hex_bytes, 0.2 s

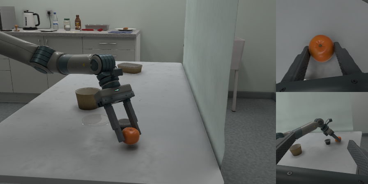R -605 104 690, 92 7 37, 33 36 -87, 128. L -25 397 816, 37 83 -43, -76 0 -65, 58. Camera 435, 0 29 96, 100 -1 0

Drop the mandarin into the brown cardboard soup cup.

8008008008008008000007FB7BB5C685A75D6FF8E7
